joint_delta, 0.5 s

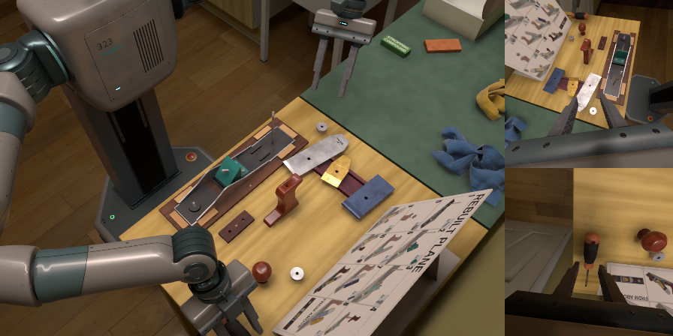R joints 95 41 -99 98 -107 71 -117, 733 -228 60, 40 1 -92, 3 100 2, 46. L joints 116 75 -102 127 -70 67 -15, 488 284 184, 20 -45 -87, -91 -41 0, 53. Torso joints 643. Base. Camera 906 -346 959, -41 37 -83, 70 72 -3

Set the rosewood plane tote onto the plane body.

R517543541566576559713500 L428312497407523433396497
